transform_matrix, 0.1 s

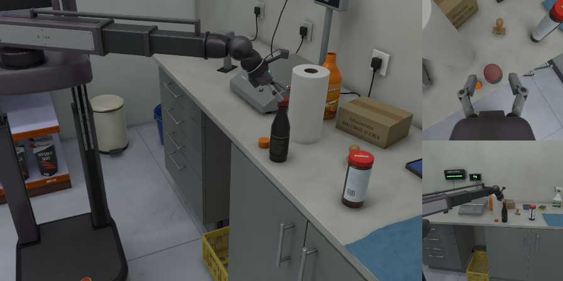R 552 732 237, 26 60 -76, 92 -40 0, 55. Camera 1602 94 781, -80 31 -51, 36 93 0
matrix: 0.308 0.915 0.260 0.552 0.693 -0.403 0.598 0.732 0.652 -0.004 -0.759 0.237; gripper: 0.055

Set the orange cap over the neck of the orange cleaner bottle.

matrix: 0.292 0.915 0.277 0.550 0.668 -0.403 0.626 0.730 0.684 0.002 -0.729 0.242; gripper: 0.062
